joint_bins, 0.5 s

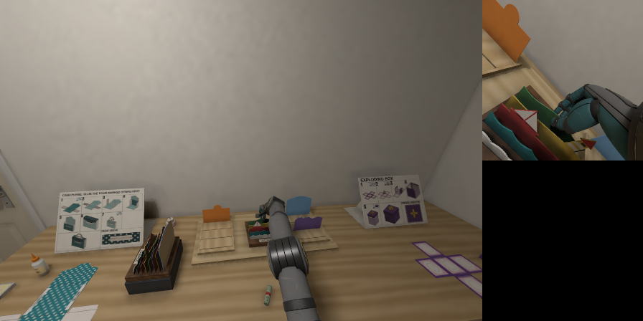R joints -4 58 -23 56 45 33 -35, 711 -42 112, 7 2 -100, 100 5 7, 7, tips 13 29 105, 18 48 105, 4 48 105. Torso joints 532. Base. Camera 33 149 742, 92 -10 -38, -11 -99 0

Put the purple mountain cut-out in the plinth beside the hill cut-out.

141 97 136 151 138 118 103 82 128 125 128 128 131 128 128 131 128 128 128 128 128
